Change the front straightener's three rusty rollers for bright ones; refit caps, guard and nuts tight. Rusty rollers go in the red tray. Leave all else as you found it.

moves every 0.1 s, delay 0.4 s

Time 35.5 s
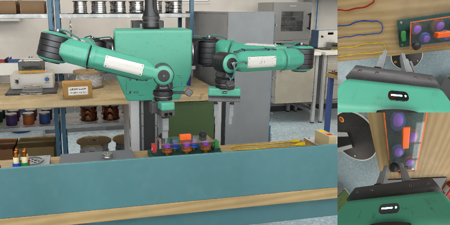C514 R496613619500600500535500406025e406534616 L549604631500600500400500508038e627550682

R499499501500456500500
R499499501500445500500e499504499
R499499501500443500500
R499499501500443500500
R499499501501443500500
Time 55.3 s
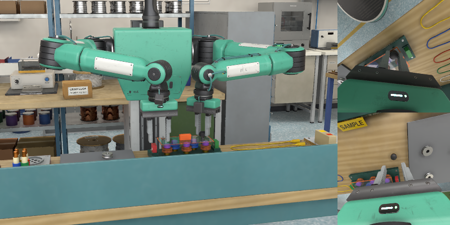C514 R494606583500600500403500476044e407540615 L531613626500600500595500469024e614550666

L500499501500442500500
L499499501500443500500
L499499501500443500500e499504499
L499499501500443500500
L499499501500443500500
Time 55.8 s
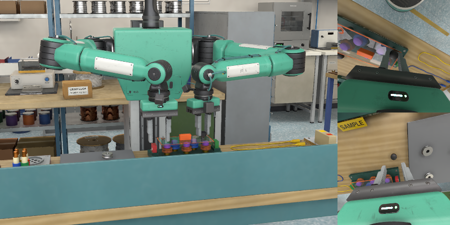C514 R494606583500600500403500476044e407539615 L531613626500600500575500566024e614552666

L499499501500443500500e499502499
L499499501500442500500
L499499501500443500500
L499499501500443500500e500504500
L499499501500443500500
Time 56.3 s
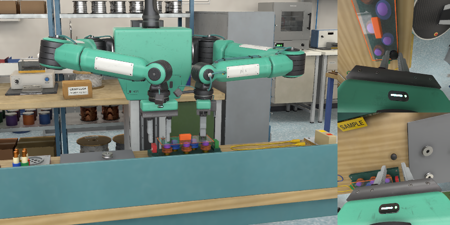C514 R494606583500600500403500476044e407539615 L531613626500600499483501599024e614553666

L499499501500443500500e499502499
L499499501499442500500
L499499501499442500500
L499499501499443500500e500504500
L499499501500443500500
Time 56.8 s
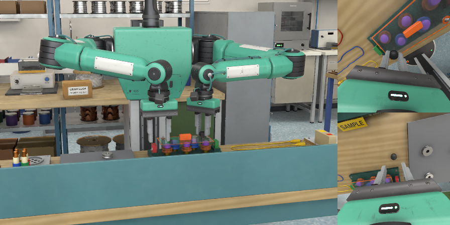C514 R494606583500600500403500476044e407539615 L531613626500600500411501546024e614554666

L499499501500443501500e501502501
L499499501500442501500
L499499501499443500500
L499499501499443500500e500505500
L499499501500442501500
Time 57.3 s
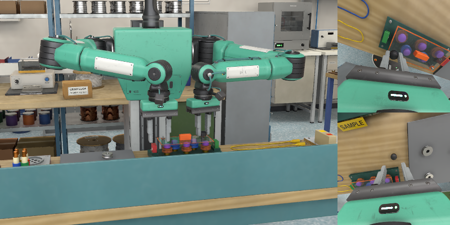C514 R494606583500600500403500476044e407539615 L531613626500600500421500439024e614556666

L499499501500455501500
L499499501500477500500
L499499501499493500500
hold
hold
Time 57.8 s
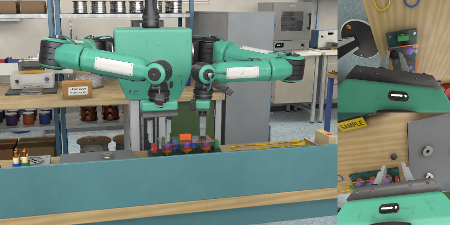C514 R494606583500600500403500476044e407539615 L531613626500600500505500400024e614558667

L499499501500500500510
L499499501500500500509
hold
hold
L500500501500513500500e501496500
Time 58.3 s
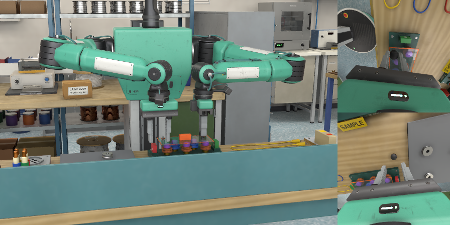C514 R494606583500600500403500476044e407539615 L531613626500600500512500401025e614559666

L500500501500535500500
L500499501500551500500
L499499501500556500500
L499499501500557500500e500496499
L499499501500557500500
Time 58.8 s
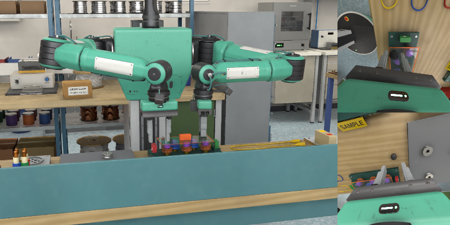C514 R494606583500600500403500476044e407539615 L531613626500600499490499401033e614557667

L499499501499557499500
L499499501500558499500e499495498
L500499501500558500500
L500499501500557500500
L500499501500557500500
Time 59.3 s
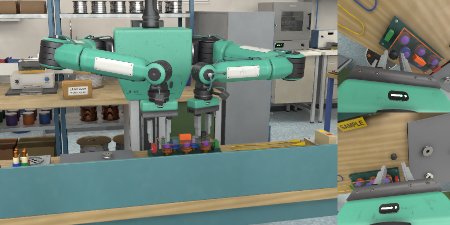C514 R494606583500600500403500476044e407539615 L531613626500600499410500456033e614556666

L499499501500557499500e497497497
L499499501500558499500
L499499501500557500500
L500499501500557500500e500498500
L500499501500558500500
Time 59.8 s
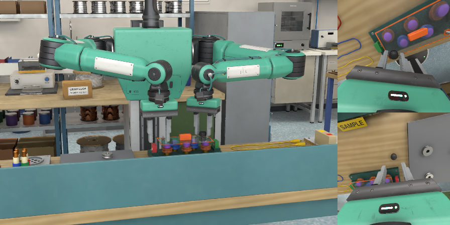C514 R494606583500600500403500476044e407539615 L531613626500600499416500555033e615554666

L499499501500558500500
L499500501500557500500e499498499
L499499501500557499500
L500499501499557499500
L500499501500558500500e499497499
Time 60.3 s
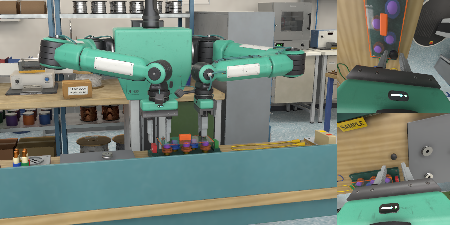C514 R494606583500600500403500476044e407539615 L531613626500600500504500600033e615553666

L500499500500558500500
L499499500500557500500
L499499501500557500500e499499499
L499499502500557500500
L499499501500557500500
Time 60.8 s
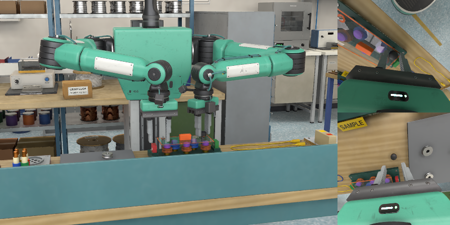C514 R494606583500600500403500476044e407539615 L531613626500600499588500548033e614551666

L500499501500557500500e499496499
L500499501500557500500
L499499501500546500500
L499499501500524500500
hold
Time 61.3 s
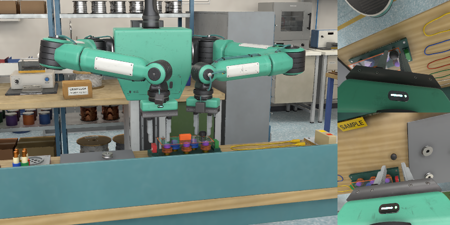C514 R494606583500600500403500476044e407539615 L531613626500600500587500450033e614550666

hold
hold
L500499501500500500467
hold
hold
hold
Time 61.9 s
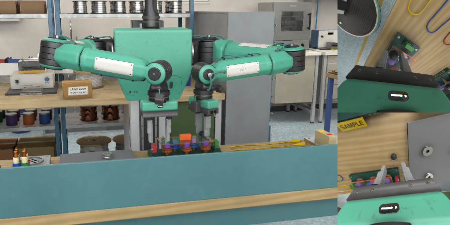C514 R494606583500600500403500476044e407539615 L531613626500600500559500419033e614550666

L499499501499487500500
L499499501499465500500
L499499501500449500500e499502499
L499499501500444500500
L499499501500443500500e499500499
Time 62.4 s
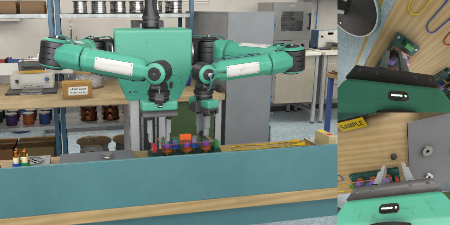C514 R494606583500600500403500476044e407539615 L531613626500600500560500420024e614550666

L499499501500443500500
L499499501500443500500
L499499501500442500500
L499499501500443500500e501502500
L499499501500443500500
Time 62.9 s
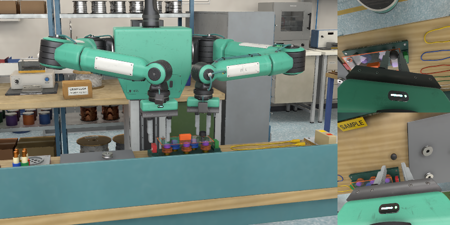C514 R494606583500600500403500476044e407539615 L531613626500600499600500509024e614551666

L499499501500442500500
L499499501500443500500e499502499
L499499501499442500500
L499499501499442500500
L499499501500442500500e499503499
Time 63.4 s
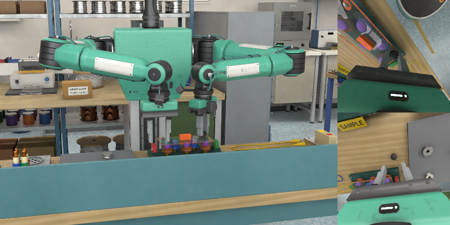C514 R494606583500600500403500476044e407539615 L531613626500600500553500585024e614552666

L499499501500443501500
L499499501499443500500
L499499501499443500500e500504500
L499499501500442500500
L499499501500443500500e499502499
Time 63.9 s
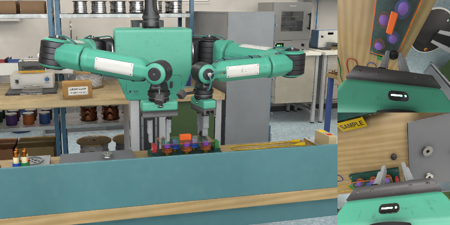C514 R494606583500600500403500476044e407539615 L531613626500600500445501583024e614553666

L499499501499443500500
L499499501499443500500
L499499501500443500500e499503499
L499499501500442501500
L499499501499442500500
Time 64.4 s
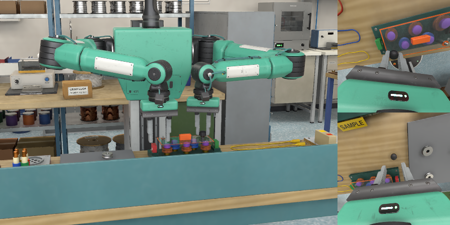C514 R494606583500600500403500476044e407539615 L531613626500600499400500496024e614555666

L499499501500442500500
L499499501500443501500e501502501
L499499501499443501500
L499499501499455500500
L499499501499476500500
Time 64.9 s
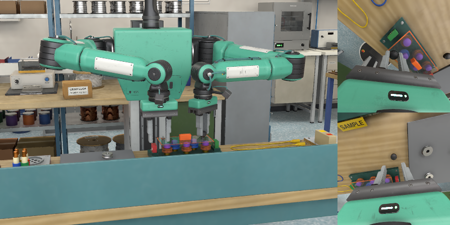C514 R494606583500600500403500476044e407539615 L531613626501600500452500412024e614557666

hold
hold
hold
L500499501500501500510
L500499501500500500508
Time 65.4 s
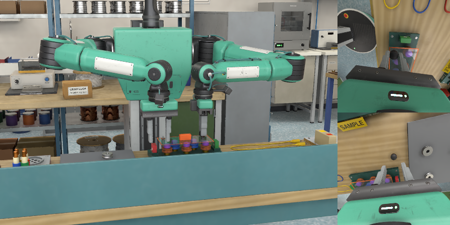C514 R494606583500600500403500476044e407539615 L531612626500600500512500401024e614558666

L499499501499500500500
hold
L499500501500512500500
L500500501500534500500
L500499501500550500500e499496499
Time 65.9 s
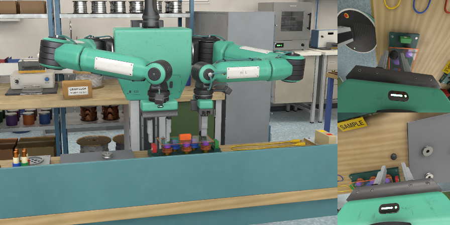C514 R494606583500600500403500476044e407539615 L531612626500600500512499401032e614558666

L500499501500556500500
L499499500500556500500
L499499501500557500500e498495498
L499499501500557499500
L500499501500557499500
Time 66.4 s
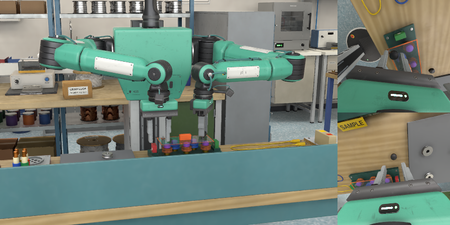C514 R494606583500600500403500476044e407539615 L531613626500600499462499408032e615557667

L499499501500557500500
L500499501500557500500
L500499501500556500500e499496499
L500499501500556500500
L499499501500557500500
